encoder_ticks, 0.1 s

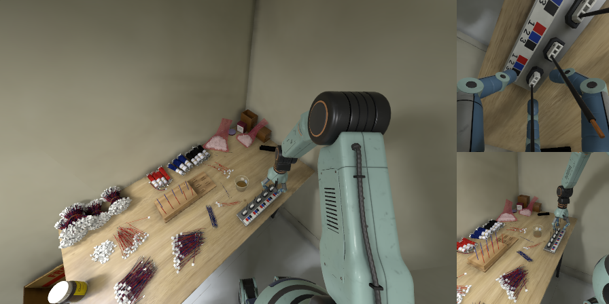R joints 5 44 106 2 23 -45, 460 -41 43, 0 0 -100, 79 62 0, 53, tips 0 -34 146, 30 17 146, -30 17 146. Torso joints 288. Base. Camera 48 207 796, 65 -3 -76, -5 -100 0
2104,2552,3254,2069,2307,1540,53,0,-34,146,30,17,146,-30,17,146,288,0,0,2048

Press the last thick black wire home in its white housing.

2103,2565,3252,2068,2296,1543,52,0,-34,146,30,17,146,-29,17,146,288,0,0,2048
